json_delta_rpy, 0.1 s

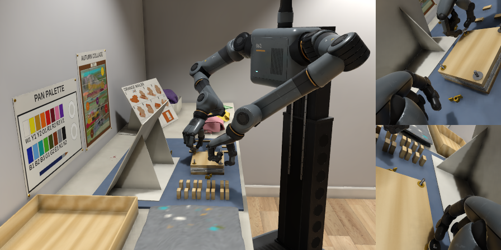R 442 -92 61, 0 -1 -100, 93 36 0, 5, tips 17 30 108, 25 58 109, 6 45 65, -13 41 58. L 482 169 88, 1 0 -100, -47 88 0, 14, tips 17 -25 107, 26 -67 109, 6 -44 75, -13 -40 66. Base. Camera 1155 1179 557, -46 -85 -26, -88 48 -2

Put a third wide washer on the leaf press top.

{"right": {"position": {"x": -0.1, "y": 0.2, "z": -3.7}, "grip": 0.00}, "left": {"grip": 0.15}}
